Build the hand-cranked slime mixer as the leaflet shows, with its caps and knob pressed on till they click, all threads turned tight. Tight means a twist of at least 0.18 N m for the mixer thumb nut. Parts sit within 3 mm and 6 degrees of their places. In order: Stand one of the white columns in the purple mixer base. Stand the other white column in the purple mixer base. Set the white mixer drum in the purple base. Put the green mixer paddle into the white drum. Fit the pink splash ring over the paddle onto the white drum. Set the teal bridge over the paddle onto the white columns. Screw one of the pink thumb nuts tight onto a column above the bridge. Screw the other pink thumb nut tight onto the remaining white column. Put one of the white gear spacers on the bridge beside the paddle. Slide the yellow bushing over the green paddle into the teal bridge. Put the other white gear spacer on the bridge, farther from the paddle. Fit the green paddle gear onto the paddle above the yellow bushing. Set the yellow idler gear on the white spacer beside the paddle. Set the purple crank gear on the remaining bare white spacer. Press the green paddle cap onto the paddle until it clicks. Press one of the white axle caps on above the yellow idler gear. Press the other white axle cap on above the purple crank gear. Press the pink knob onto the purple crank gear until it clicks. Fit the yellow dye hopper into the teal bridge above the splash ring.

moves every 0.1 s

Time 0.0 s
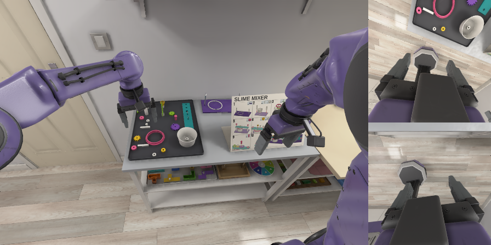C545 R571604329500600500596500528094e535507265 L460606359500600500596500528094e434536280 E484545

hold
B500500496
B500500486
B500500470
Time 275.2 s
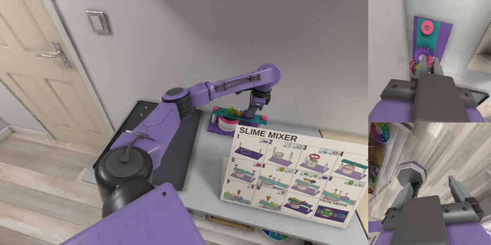C546 R614603192500600500554500416094e544506209 L577626388504599514471515405017e495584355 E558546

L500499502491500503500
L500495502489500504500
L501493501491500503500
L500493500494501502500
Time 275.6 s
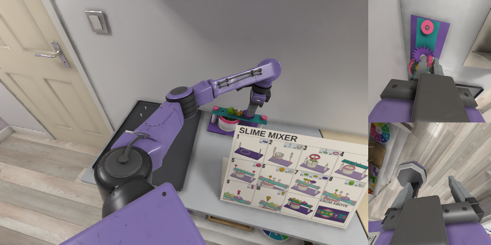C546 R614603192500600500554500416094e543506208 L576625388501600504471504404017e499582353 E558546

hold
L500496500
hold
hold
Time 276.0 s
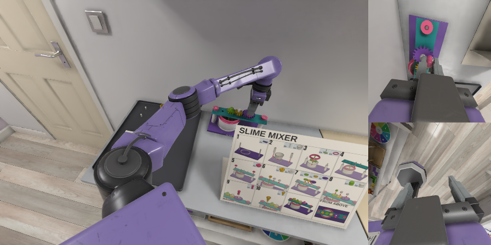C546 R614603192500600500554500416094e543506208 L576625388500600501470501405017e501581352 E558546

hold
L500499500
L500502500
hold
L500503500501499500513
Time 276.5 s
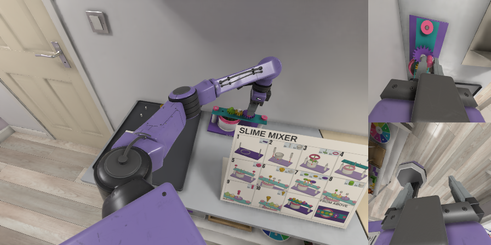C546 R614603192500600500554500416094e543506209 L576625389500600501470501405017e501581353 E558546

hold
hold
hold
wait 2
L499490499e501499500
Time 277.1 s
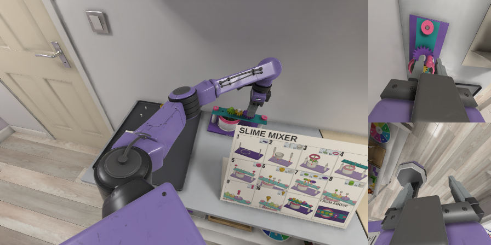C546 R614603192500600500554500416094e543506209 L576626389500600502471502404030e501581353 E558546

L497481500e500495501
L483472502500497500500e485492507
L465472505500493500517e466492513
L446482509500488500500e447497517
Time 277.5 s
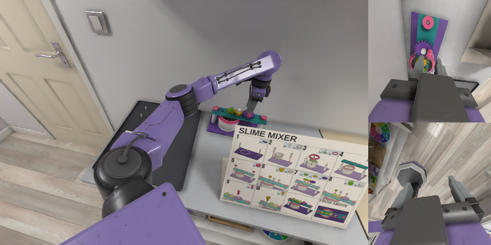C546 R614603192500600500554500416094e543506209 L572619389500600502473502404036e496580354 E558546

L435496512499486500500
L429509515499484500500
L428514516499484500500
L429516517499484500500
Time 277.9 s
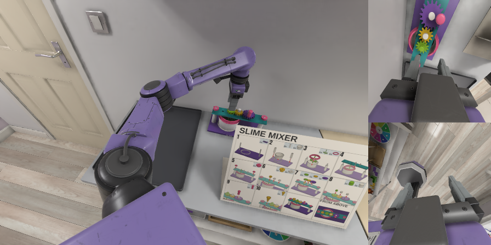C546 R614603192500600500554500416094e543506208 L551619393501600502490502401047e475580358 E558546

L429516518499484500500
L430516520498484500500
L430516522499484501500
L431516523499484501500
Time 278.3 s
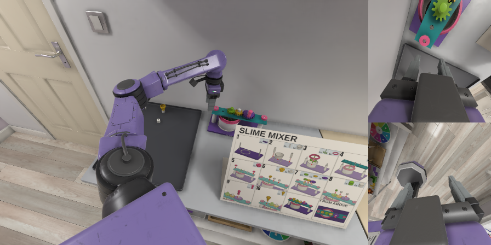C546 R614603192500600500554500416094e543506209 L528624399501600501508501400047e455578357 E558546

L432516525499484501500
L433516526499484500500
L433516528499484500500
L434516529500484500500
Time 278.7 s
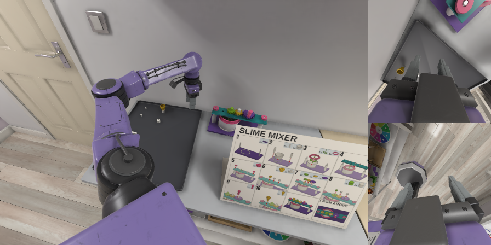C546 R614603192500600500554500416094e543506209 L505630408500600500526500403047e442575352 E558546

L434516531500484500500
L435516532500484500500
L437516533500485500500
L441518533500485501500
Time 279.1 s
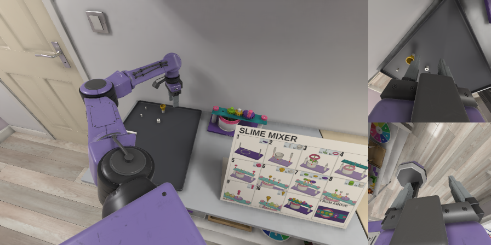C546 R614603192500600500554500416094e543506209 L486634417501600500541500409047e436573349 E558546

L448521530500487501500
L464523522500491501500
L481524512
L494517504
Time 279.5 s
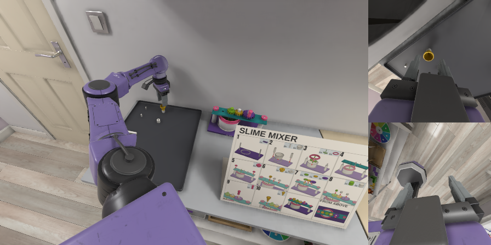C546 R614603192500600500554500416094e543506208 L470642426500600499554499416047e438574350 E558546

hold
L500502500501500500500
hold
L500500500
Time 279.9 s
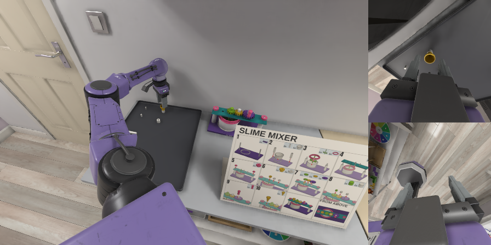C546 R614603192500600500554500416094e543506209 L469645426500600500554500416047e438575350 E558546

hold
L501503499
L501509499
L501515499
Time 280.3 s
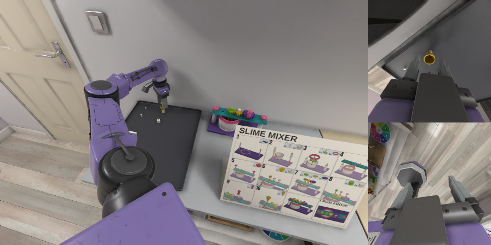C546 R614603192500600500554500416094e543506209 L469646426500600500554500416047e438575350 E558546

L500518500
L500515500
L500509500
hold
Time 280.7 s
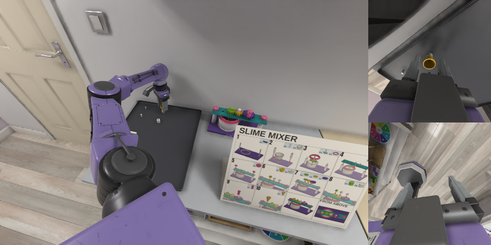C546 R614603192500600500554500416094e543506208 L469651426500600500554500416047e439576350 E558546

hold
L500500500500500500470
hold
hold
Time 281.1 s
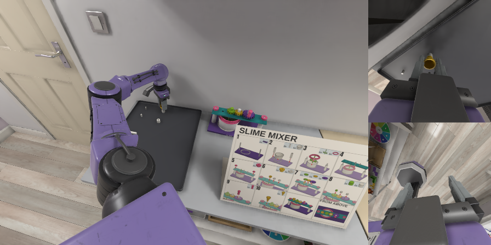C546 R614603192500600500554500416094e543506209 L469651426500600500554500416029e439576351 E558546

hold
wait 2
L500491500
L502481499
L512469493500504500500
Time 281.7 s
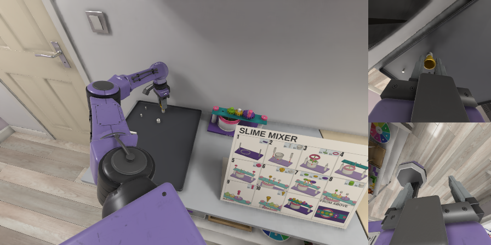C546 R614603192500600500554500416094e543506208 L470648426500600500554500416029e439575350 E558546

L524463484500508500500
L539464475500513500500
L550468470500517500500
L557473469499519500500
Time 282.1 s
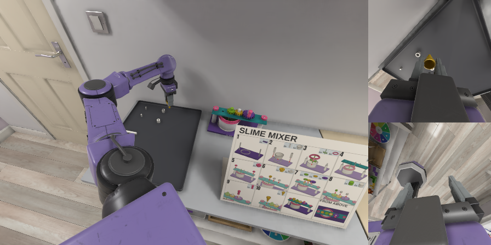C546 R614603192500600500554500416094e543506209 L482636419500600501541501409029e436573349 E558546

L561475470499520500500
L562475473499520500500
L563474475500520500500
L564474477500520500500
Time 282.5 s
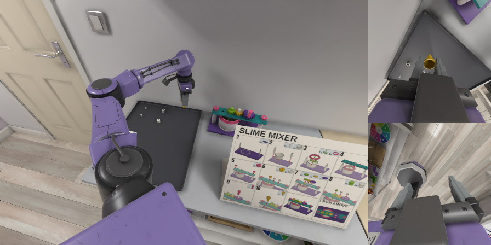C546 R614603192500600500554500416094e543506209 L503628410500600500519500402029e441574351 E558546

L565474479500521500500
L565474482500520500500
L566475485500520500500e549505513
L567479487500520500500e553505511
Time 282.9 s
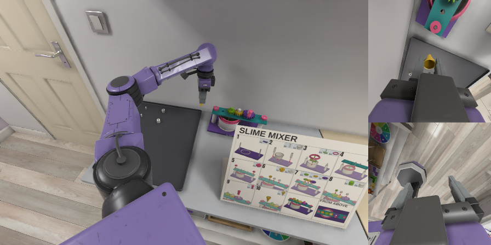C546 R614603192500600500554500416094e543506209 L524619404500600500496500400029e454575356 E558546

L568485489500521500500e559505509
L566496492500520500500e560505505
L559506495500517500500
L541516498500511499500
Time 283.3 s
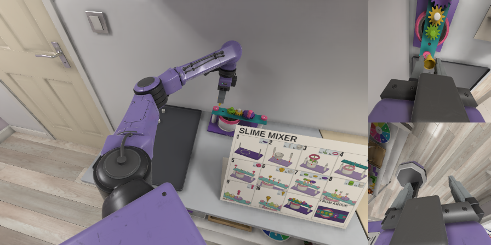C546 R614603192500600500554500416094e543506209 L545618402499600499474499403029e473577359 E558546

L522520499501506499500
L507517500
hold
hold
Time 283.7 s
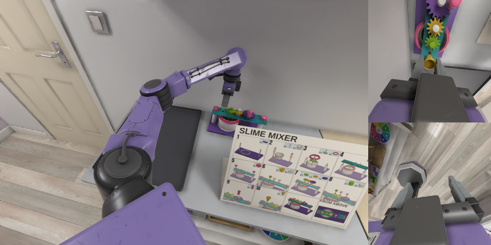C546 R614603192500600500554500416094e543506209 L549623402500600500471500404029e478579358 E558546

hold
hold
L500506500499500499500
L499512500
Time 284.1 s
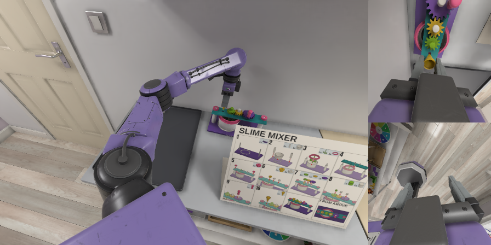C546 R614603192500600500554500416094e543506209 L549623402500600500471500404029e477579358 E558546

L499515500
L500513500
L500511500
L500510500
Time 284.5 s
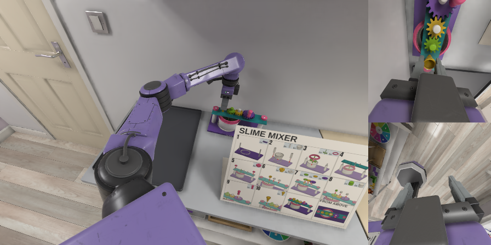C546 R614603192500600500554500416094e543506209 L549628402501600499471500404029e477580358 E558546

L500510500
L500509500
hold
hold
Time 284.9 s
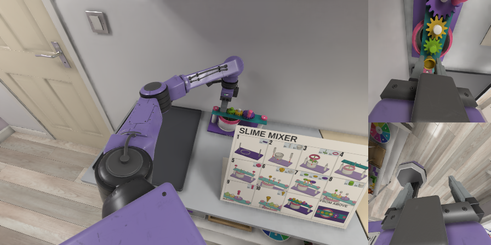C546 R614603192500600500554500416094e543506209 L549631402501600499471500404029e477581358 E558546

hold
L500500500500500500513
hold
hold
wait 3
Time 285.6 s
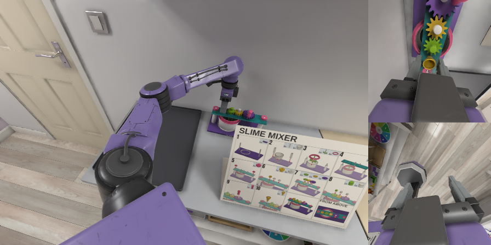C546 R614603192500600500554500416094e543506209 L549631402501600499471500404042e477581358 E558546

hold
hold
L500491499
L499480499
L492465498e493492501
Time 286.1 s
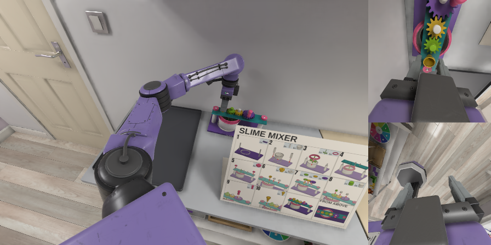C546 R614603192500600500554500416094e543506208 L549628402501600499471500404042e477580358 E558546

L482456495
L468456492
L457463490501500501500
L457474490
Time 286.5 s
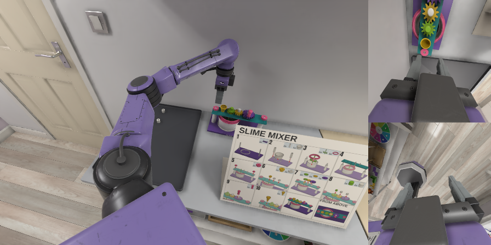C546 R614603192500600500554500416094e543506209 L539614399501600500471501404042e468576359 E558546

L466483492
L480491495
L491496498499500501500
L498499499
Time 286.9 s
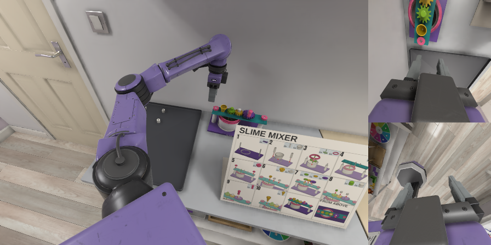C546 R614603192500600500554500416094e543506209 L532611398501600500471501404042e460574358 E558546

hold
hold
hold
hold
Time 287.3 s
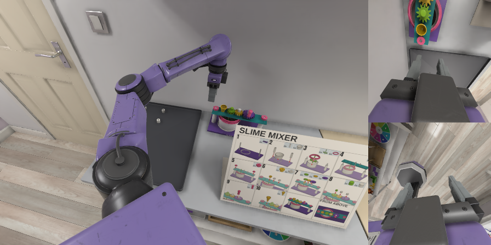C546 R614603192500600500554500416094e543506209 L532611398500600500471500404042e460574358 E558546

hold
hold
hold
hold
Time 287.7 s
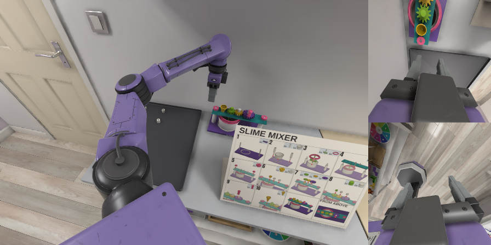C546 R614603192500600500554500416094e543506209 L532611398500600500471500404042e460574358 E558546

done
